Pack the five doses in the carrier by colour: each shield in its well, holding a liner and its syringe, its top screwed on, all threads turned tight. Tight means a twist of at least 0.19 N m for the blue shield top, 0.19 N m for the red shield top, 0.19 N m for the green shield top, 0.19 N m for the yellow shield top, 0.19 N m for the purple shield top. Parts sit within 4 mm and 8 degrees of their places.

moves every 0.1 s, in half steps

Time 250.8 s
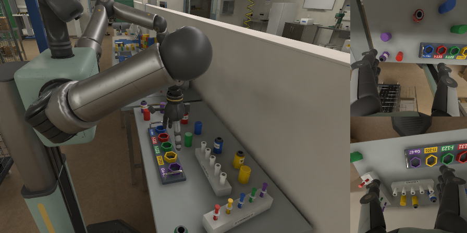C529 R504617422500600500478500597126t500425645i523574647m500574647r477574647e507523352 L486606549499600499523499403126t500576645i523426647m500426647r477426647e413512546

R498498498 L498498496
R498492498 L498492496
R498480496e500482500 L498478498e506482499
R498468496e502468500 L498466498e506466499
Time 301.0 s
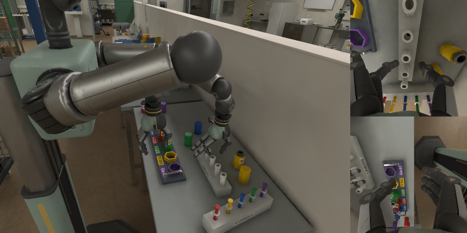C529 R485625413500600500404500471057t500462645i523536646m500537647r477536646e511524351 L548650435494600499597506525042t500531645i523399631m500471647r477398629e491551472

hold
hold
hold
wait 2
L494498504
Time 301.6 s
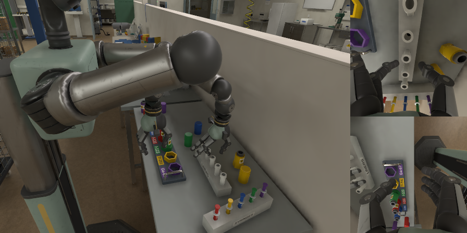C529 R485625413500600500404500471057t500462645i523536646m500537647r477536646e511524351 L548650435494600499597506525042t500531645i523399631m500471647r477398629e491551472

L495498506
hold
hold
hold
L492508501i500498498m500501500
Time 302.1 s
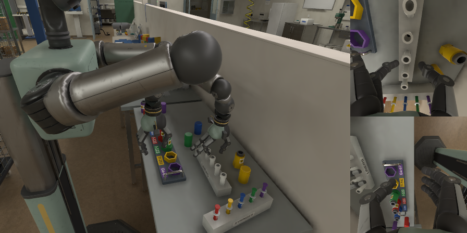C529 R485625413500600500404500471057t500462645i523536646m500537647r477536646e511524351 L548650435494600499597506525042t500531645i523399631m500471647r477398629e491551473

L488516501500498500500t500493499i500499499m500510498r500502502
L488524499t500498500i500498498m500501500r500499500
L490526499t500496500m500502500
L492522501t500493499i500498498m500510498r500501501
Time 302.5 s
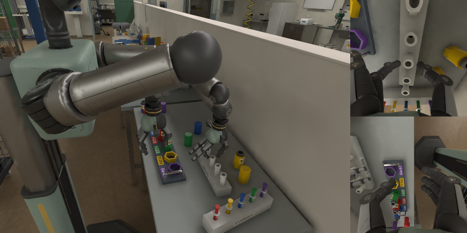C529 R485625413500600500404500471057t500462645i523536646m500537647r477536646e511524351 L546655435494600499596506526034t500527645i523400632m500475646r477397629e491554473

L494512502t500482494i500501501m500526490r500505505
Lt500499500i500497497m500500501r500501500
Lt500503501m500492503r500499499
Lt500504502m500491503r500496497
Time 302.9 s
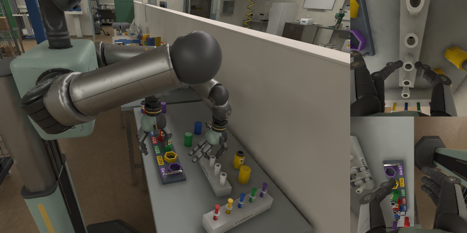C529 R485625413500600500404500471057t500462645i523536646m500537647r477536646e511524351 L546656435494600499596506526027t500523644i523400632m500478646r477401632e491555474

Lt500503501i500496496m500495501r500497498
Lm500499500r500497498
L498498500t500498500i500497497m500502500
L498498498t500495500m500505500
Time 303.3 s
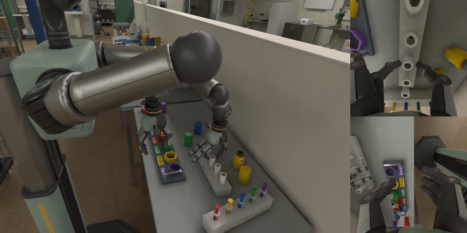C529 R485625413500600500404500471057t500462645i523536646m500537647r477536646e511524351 L546656435494600499596506526030t500524645i523401632m500477647r477398630e491555473

L500498496t500495500m500505500
Lt500495500m500505500
L498498498t500495500m500506500
Lt500498499m500504498
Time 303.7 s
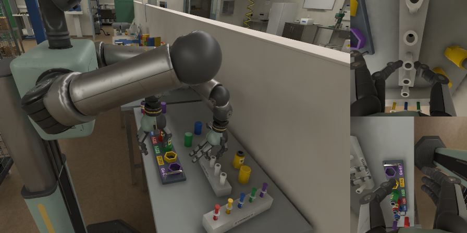C529 R485625413500600500404500471057t500462645i523536646m500537647r477536646e511524351 L547656434494600499596506526022t500520645i523401632m500480647r477398629e491555472

Lt500495498i500499499m500509496r500503503
Lt500491496i500502502m500514494r500506505
L496496502i500505504m500514495r500506505
L496484502t500490497i500506504m500515495r500506505
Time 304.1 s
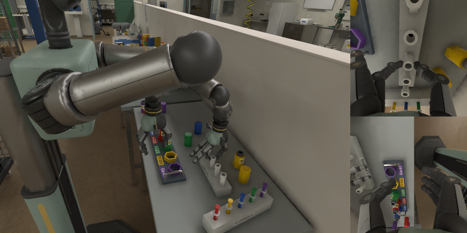C529 R485625413500600500404500471057t500462645i523536646m500537647r477536646e511524351 L547656434494600499596506526020t500519644i523405636m500482646r477403634e491555472

L496468502i500506504r500506505
L496448502i500506504r500507505
L494434502i500507504r500507505
L492428505t500490496i500507504m500516494
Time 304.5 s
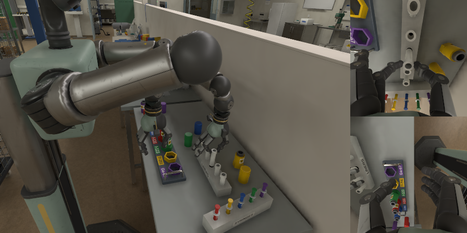C529 R485625413500600500404500471057t500462645i523536646m500537647r477536646e511524351 L546645434495600499596506526020t500519645i523413641m500482646r477410639e491548474

L489430509i500505503r500505503
L482434520i500505503r500503502
L471438533498500502500e488448547
L452450554i500502501r500502501e482448576
